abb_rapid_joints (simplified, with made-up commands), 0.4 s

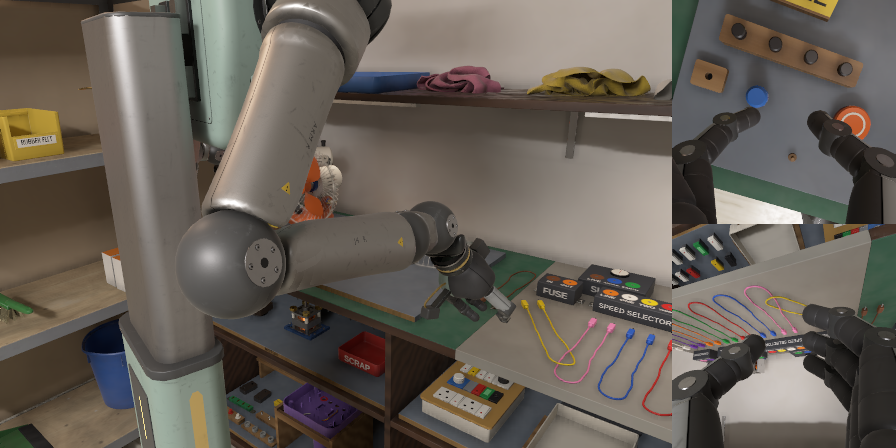R joints -47 23 0 134 -1 -47 -66, 350 -279 947, 64 0 -77, 0 100 0, 29, tips 0 -24 145, 23 23 147, 0 22 147, -23 23 147. L joints -7 23 63 78 -63 -57 123, 330 703 890, 36 20 -91, 49 -87 1, 38, tips 0 28 145, 23 -102 129, 0 -27 147, -23 -103 129. Torso joints 911. Base. Camera -308 -790 1369, 53 79 -31, 83 -56 -2
T_ROB_R: MoveAbsJ [-47.0,22.9,-0.3,134.4,-1.0,-47.3,-66.3], v10, fine, tool0;
T_ROB_R: g_MoveTo 29.2;
T_ROB_R: Set_thumb [0.0,-24.4,144.7];
T_ROB_R: Set_index [23.0,23.1,146.6];
T_ROB_R: Set_middle [0.0,22.5,146.6];
T_ROB_R: Set_ring [-23.0,22.9,146.6];
T_ROB_L: MoveAbsJ [-6.8,23.2,63.4,78.3,-63.2,-56.8,122.9], v10, fine, tool0;
T_ROB_L: g_MoveTo 37.6;
T_ROB_L: Set_thumb [0.0,28.4,145.0];
T_ROB_L: Set_index [23.0,-102.2,129.4];
T_ROB_L: Set_middle [0.0,-26.9,146.7];
T_ROB_L: Set_ring [-23.0,-102.6,129.0];
Set_torso [911.4];
Set_base [0.0,0.0,0.0];

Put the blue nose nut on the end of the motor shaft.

T_ROB_R: g_MoveTo 29.8;
T_ROB_R: Set_thumb [0.0,-24.5,144.6];
T_ROB_R: Set_middle [0.0,22.0,146.5];
T_ROB_R: Set_ring [-23.0,23.1,146.0];
T_ROB_L: MoveAbsJ [6.5,29.9,64.3,60.7,-60.0,-75.4,139.3], v200, fine, tool0;
T_ROB_L: g_MoveTo 38.3;
T_ROB_L: Set_thumb [0.0,28.9,145.1];
T_ROB_L: Set_index [23.0,-102.2,129.5];
T_ROB_L: Set_middle [0.0,-27.2,146.8];
T_ROB_L: Set_ring [-23.0,-103.1,129.0];
